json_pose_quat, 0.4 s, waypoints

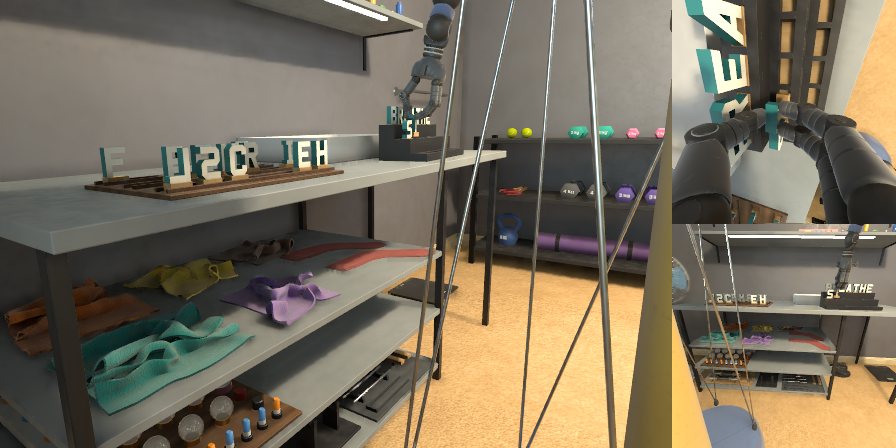R 652 -655 943, 22 3 -97, -96 -14 -23, 12, tips 0 -33 177, 15 2 173, -15 1 172. Base. Camera -118 645 906, 64 -74 -21, -76 -65 -2
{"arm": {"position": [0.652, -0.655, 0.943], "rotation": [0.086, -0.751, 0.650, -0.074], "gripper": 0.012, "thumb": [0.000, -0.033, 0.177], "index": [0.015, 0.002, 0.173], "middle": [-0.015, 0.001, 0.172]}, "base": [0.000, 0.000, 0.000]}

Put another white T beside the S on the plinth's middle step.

{"arm": {"position": [0.653, -0.657, 0.939], "rotation": [0.087, -0.756, 0.643, -0.084], "gripper": 0.000, "thumb": [0.000, -0.028, 0.176], "index": [0.015, -0.002, 0.171], "middle": [-0.015, -0.003, 0.171]}}
